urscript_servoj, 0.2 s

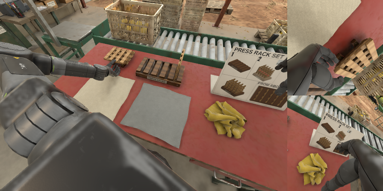R joints 104 40 -76 110 -107 94 -113, 472 -134 1184, 0 0 -100, 100 0 0, 96, tips 15 -12 123, 21 106 124, 4 106 125, -13 107 122, -28 104 102. L joints 14 89 -54 102 -2 -33 -86, 435 596 907, 95 30 0, 6 -18 98, 37, tips 15 -21 124, 21 -73 126, 4 -73 125, -12 -73 122, -27 -75 109. Torso joints 337. Base. Head 37 54. Camera 55 46 1418, 45 35 -82, 61 -80 -1
servoj([1.8224, 0.7062, -1.3320, 1.9201, -1.8726, 1.6411, -1.9758]) # right
rq_move(0) # right
set_thumb([0.015, -0.012, 0.123]) # right
set_index([0.021, 0.106, 0.124]) # right
set_middle([0.004, 0.106, 0.125]) # right
set_ring([-0.013, 0.107, 0.122]) # right
set_little([-0.028, 0.104, 0.102]) # right
servoj([0.2472, 1.5598, -0.9350, 1.7822, -0.0354, -0.5721, -1.5018]) # left
rq_move(157) # left
set_thumb([0.015, -0.021, 0.124]) # left
set_index([0.021, -0.073, 0.126]) # left
set_middle([0.004, -0.073, 0.125]) # left
set_ring([-0.012, -0.073, 0.122]) # left
set_little([-0.027, -0.075, 0.109]) # left
set_torso([0.337])
set_base([0.000, 0.000, 0.0000])
set_head([0.6500, 0.9477])

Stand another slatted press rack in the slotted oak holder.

servoj([0.2200, 1.5617, -0.9505, 1.6252, -0.1944, -0.3664, -1.2635]) # left
set_thumb([0.016, -0.021, 0.124]) # left
set_middle([0.004, -0.073, 0.126]) # left
